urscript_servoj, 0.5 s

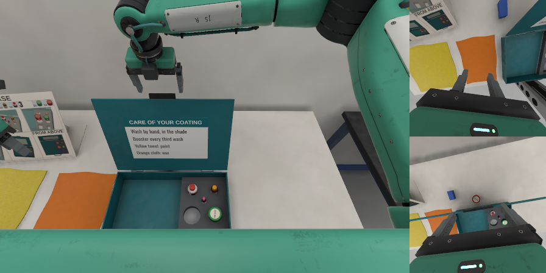R joints 106 0 -101 84 -81 80 -97, 565 131 416, 15 0 -99, -1 -100 0, 108. L joints 96 95 -98 120 89 -89 5, 404 511 346, 0 0 -100, -35 -94 0, 47. Torso joints 809. Base. Head 0 54. Camera 127 3 789, 58 0 -82, 0 -100 0
servoj([1.8539, 0.0006, -1.7676, 1.4707, -1.4196, 1.3926, -1.6883]) # right
rq_move(5) # right
servoj([1.6761, 1.6522, -1.7046, 2.0975, 1.5474, -1.5462, 0.0842]) # left
rq_move(147) # left
set_torso([0.809])
set_base([0.000, 0.000, 0.0000])
set_head([-0.0016, 0.9507])

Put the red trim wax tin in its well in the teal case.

servoj([1.8249, -0.0044, -1.7895, 1.4744, -1.4462, 1.3675, -1.6773]) # right
servoj([1.6758, 1.6534, -1.7042, 2.1009, 1.5474, -1.5463, 0.0864]) # left
